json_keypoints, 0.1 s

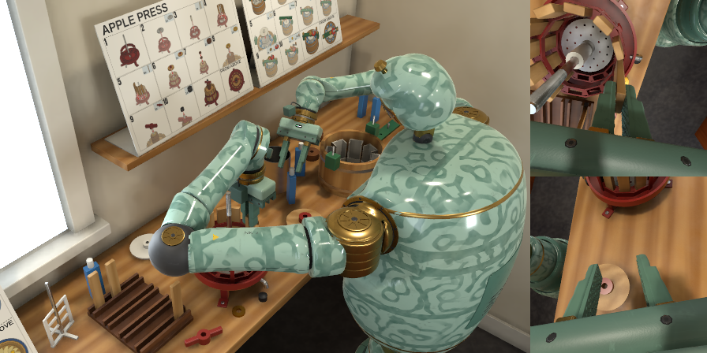R 442 -86 184, -17 64 -75, 96 27 1, 41. L 353 183 223, 0 0 -100, -100 0 0, 9. Base. Camera -287 916 1057, 51 -63 -59, -77 -63 1
{"right": {"points": [462.3, -162.3, 274.8, 412.5, -94.2, 184.3, 470.9, -78.0, 184.7]}, "left": {"points": [352.5, 183.7, 343.2, 338.2, 183.2, 223.1, 367.1, 183.1, 223.2]}, "base": [0.0, 0.0, 0.000]}

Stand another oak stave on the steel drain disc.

{"right": {"points": [462.4, -162.2, 274.8, 412.6, -94.1, 184.2, 470.9, -77.9, 184.6]}, "left": {"points": [352.9, 183.5, 309.1, 343.1, 183.1, 189.1, 363.1, 183.1, 189.2]}, "base": [0.0, 0.1, 0.000]}
